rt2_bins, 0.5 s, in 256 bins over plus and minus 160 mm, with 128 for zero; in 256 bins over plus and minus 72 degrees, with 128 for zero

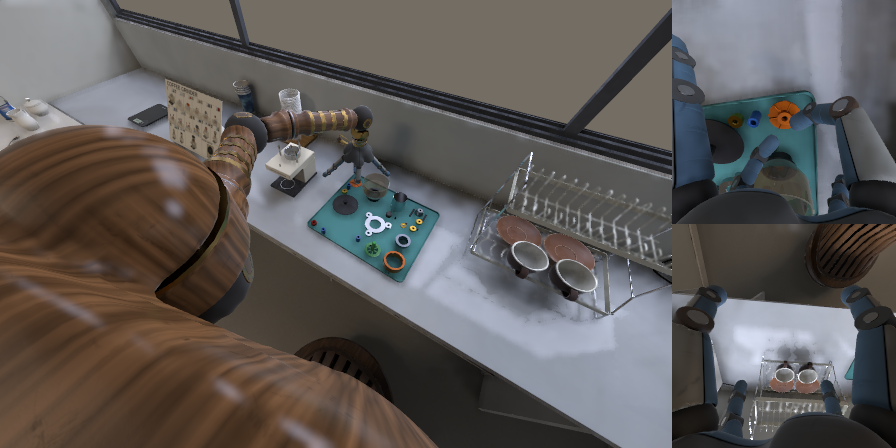R 365 -470 1302, 0 0 -100, 61 79 0, 195, tips 0 -110 179, 109 0 179, 0 109 179, -109 0 179. L 779 410 927, 0 0 -100, 81 58 0, 29, tips 0 24 163, 144 0 160, 0 -24 163, -144 0 159. Base. Camera 94 40 1653, 47 33 -82, 57 -82 0

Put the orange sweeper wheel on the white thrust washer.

0 128 128 128 128 128 128 0 128 128 128 128 128 128 128 128 128 128 128 128 128 128 104 128 128 128 217 128 128 128 128 128 128 128 128 128 128 128 128 128 128 128
